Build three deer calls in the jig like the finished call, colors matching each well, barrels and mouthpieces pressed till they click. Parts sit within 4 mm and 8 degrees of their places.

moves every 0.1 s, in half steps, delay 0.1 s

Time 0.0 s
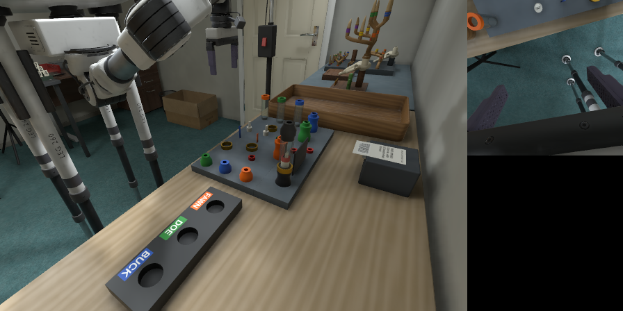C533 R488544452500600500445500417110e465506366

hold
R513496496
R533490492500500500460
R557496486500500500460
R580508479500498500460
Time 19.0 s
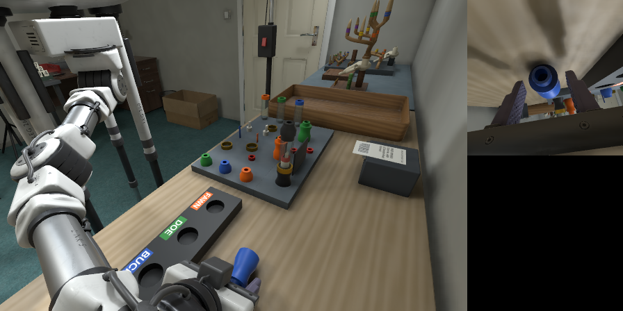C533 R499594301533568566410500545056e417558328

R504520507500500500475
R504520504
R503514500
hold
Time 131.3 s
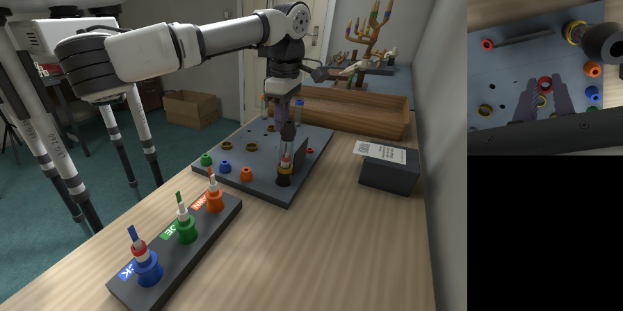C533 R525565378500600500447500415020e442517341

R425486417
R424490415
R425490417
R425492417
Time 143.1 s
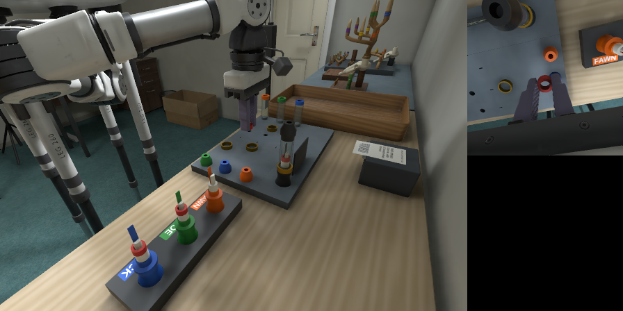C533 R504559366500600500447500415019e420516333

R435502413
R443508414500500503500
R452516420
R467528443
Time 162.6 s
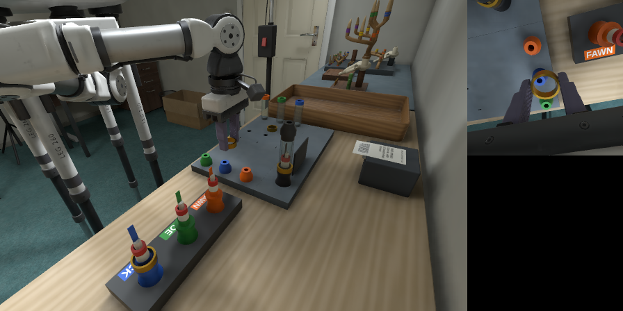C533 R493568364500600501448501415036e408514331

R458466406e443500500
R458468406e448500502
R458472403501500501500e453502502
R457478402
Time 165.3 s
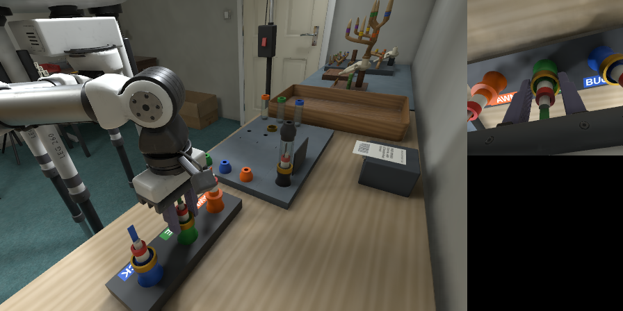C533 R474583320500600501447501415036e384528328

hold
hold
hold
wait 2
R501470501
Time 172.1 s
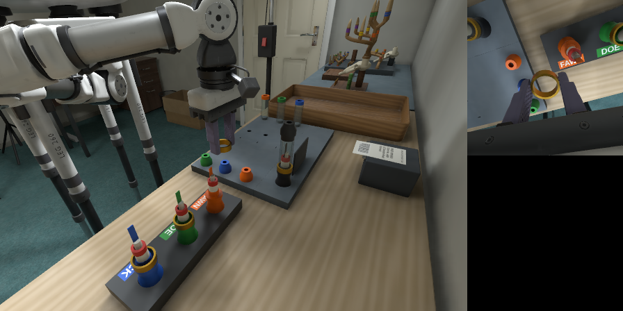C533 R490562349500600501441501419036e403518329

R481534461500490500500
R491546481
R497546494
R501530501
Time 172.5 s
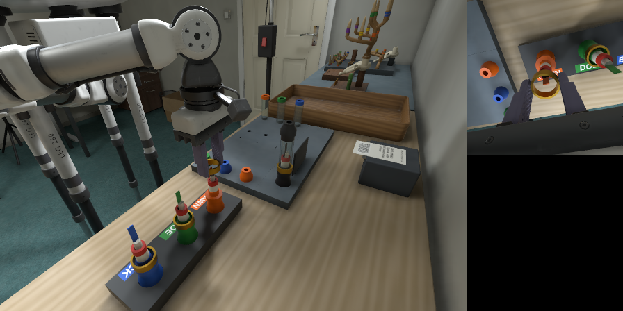C533 R486568339500600501448501415036e396524328

R501510501
hold
hold
R500518500
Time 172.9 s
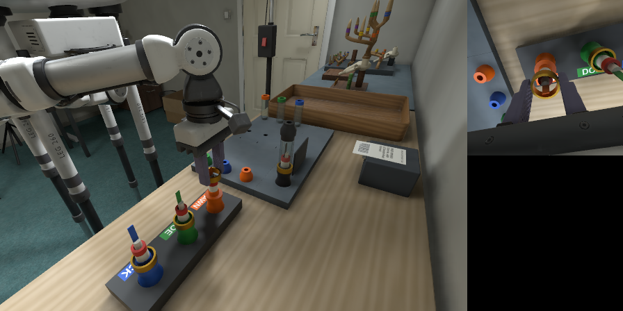C533 R486572339500600501448501415036e396525327

R500538500
R500544500
R500536500
R499526501
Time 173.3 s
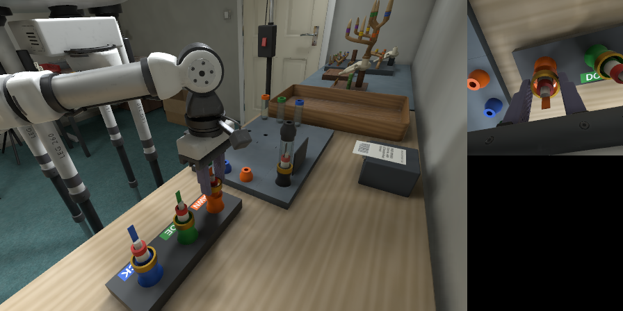C533 R486579339500600501447500415036e396528327

R500518500
R500510500
R500504500
hold
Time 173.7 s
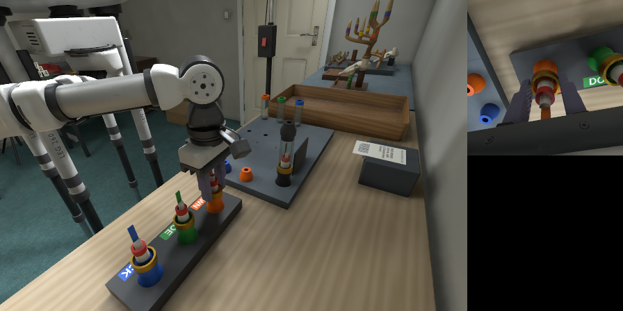C533 R486583339500600501447501415036e396531326

hold
hold
hold
R499500501
hold
R500500500
hold
R500500500500500500514
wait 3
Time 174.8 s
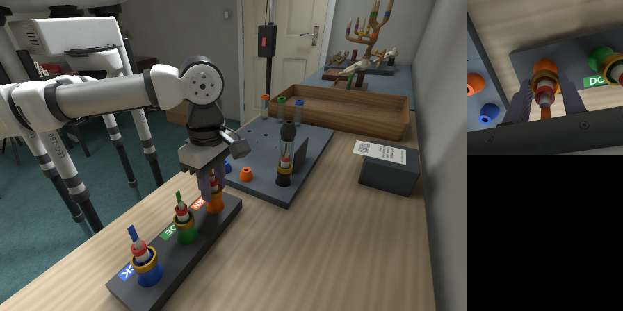C533 R486583339500600501447501415036e396531326

hold
hold
hold
hold
R500472500
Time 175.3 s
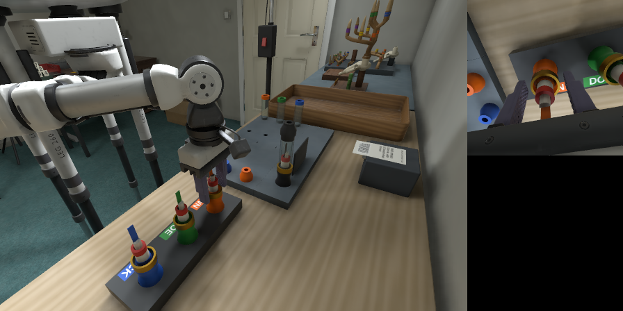C533 R486583339500600501447501415050e396531326

R501440501
R504414504
R509404513500500500494
R521408532500502500500
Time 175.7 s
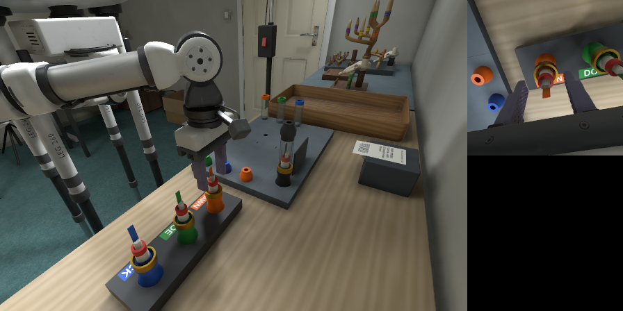C533 R486572340500600501447501415050e396525327

R533420548500504500500
R543438566500504500500
R553456579500506500500
R558472585500506500500
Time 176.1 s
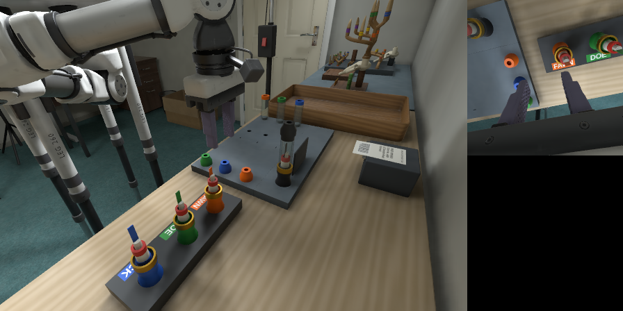C533 R492554349500600501446501416044e405515330

R561484588500506500500
R559494589500506500500e576474528
R559500589500508500500
R561504588500508500500
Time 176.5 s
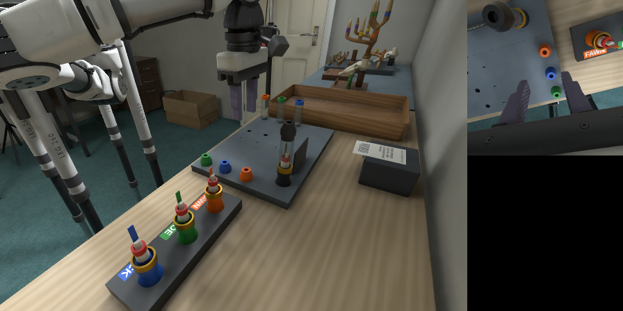C533 R505550368500600500442500419044e422509335

R562510589500506500500
R561512591501506499500
R559512589500506497500
R559510587499506499500
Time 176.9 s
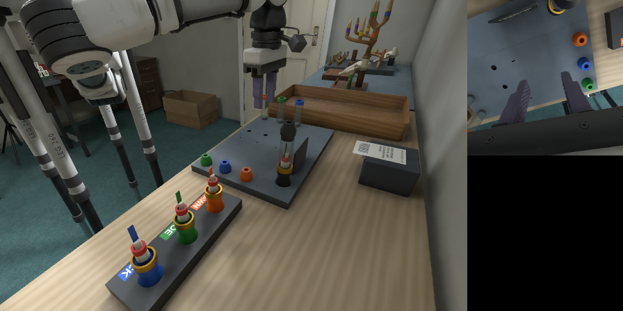C533 R518552388499600500437500422044e439507344

R561512588500506500500
R559512589501506499500
R559514589501506499500
R559514589500506500500
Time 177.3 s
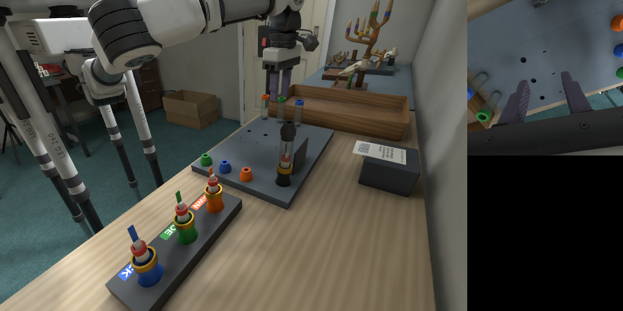C533 R530554407499600500434500425044e456507356

R561516588499506499500
R561518588500506497500
R558520588501506499500
R555526582500506500500
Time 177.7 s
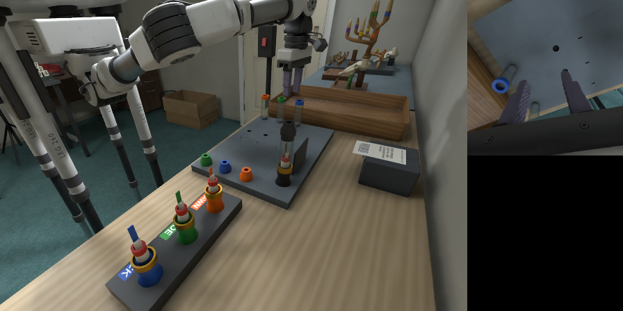C533 R543558427500600500431500428044e471510372

R550532573499506499500
R536538551
R518538526501502499500
R508522509
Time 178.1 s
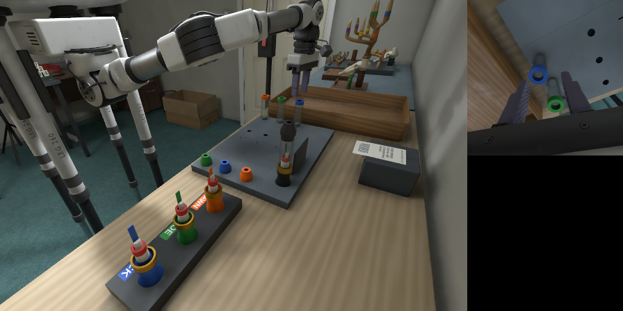C533 R552564442499600499428499431044e480515388

hold
R500500500
hold
R500506500
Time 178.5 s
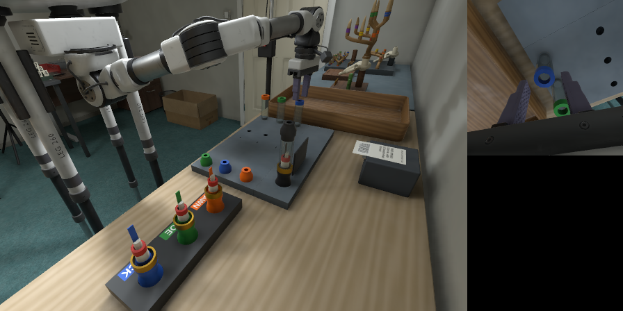C533 R553567444500600500427500431044e481517389

R501530499
R503554500
R503560500e503520494
R500550500
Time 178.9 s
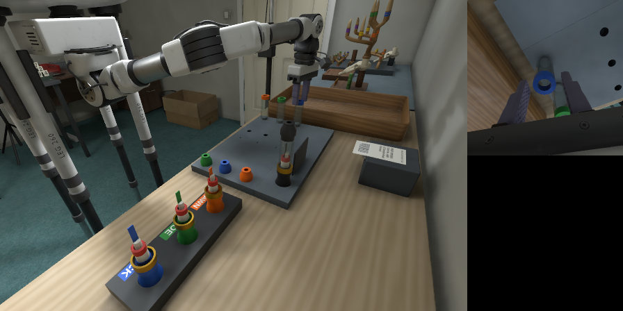C533 R554573443500600500427500431044e482520388

R499528499
R500510500
hold
R500500500500500500472
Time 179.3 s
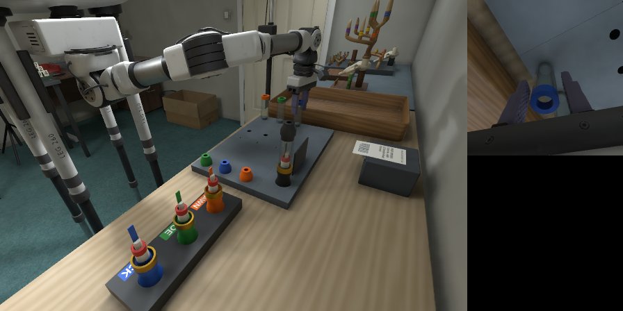C533 R554580443500600500427500431044e482522387

R500500500
R500502500
hold
hold
hold
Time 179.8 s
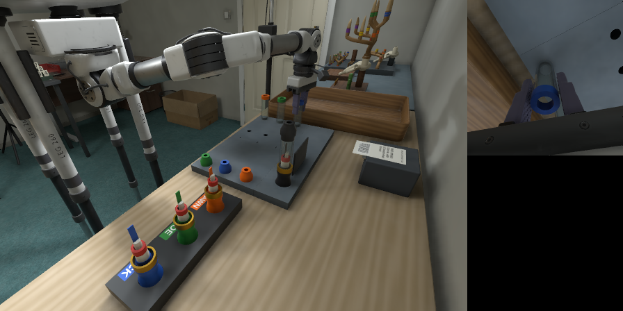C533 R554581444500600500427500431029e482522387

hold
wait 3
R500476500
R496452496
R479446471
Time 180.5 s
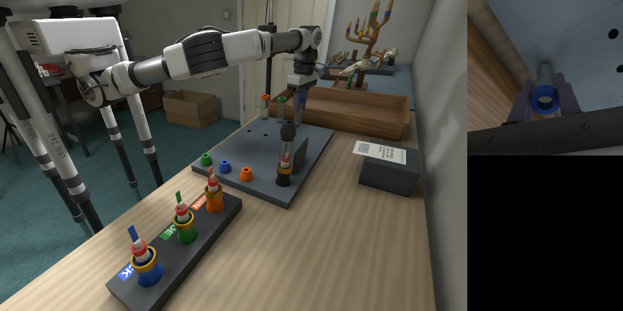C533 R554577444500600500428500431029e482521387

R461454439
R449464420
R442468415
R441470413
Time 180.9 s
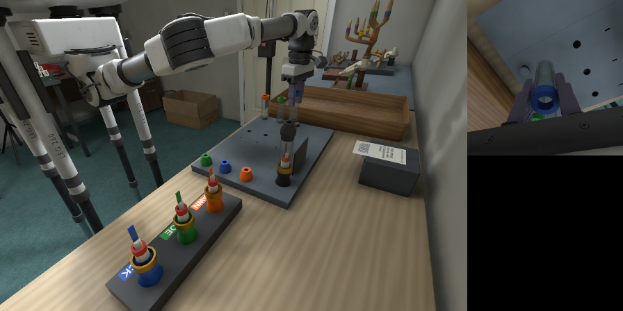C533 R545568430500600500427500431029e475515376

R441472411
R441476411
R441478411e436506429
R442478412e435514432
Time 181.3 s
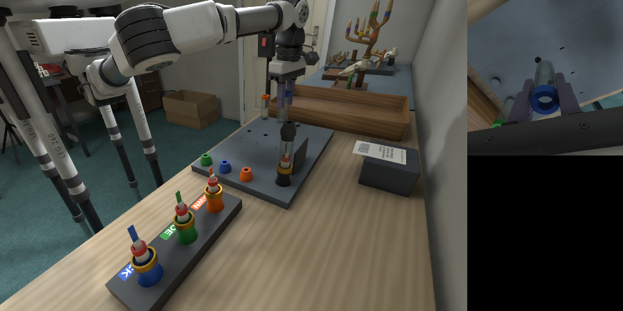C533 R533562411500600500427500431029e461510359

R442480412
R441480411
R441480411
R441480411
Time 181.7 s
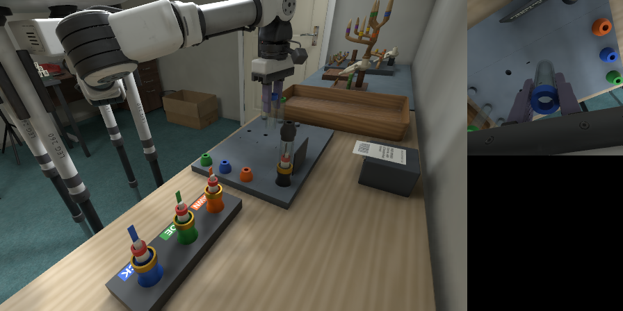C533 R520558392500600500427500431029e446512345

R441480411
R441482411
R442482412
R442480412e419488482
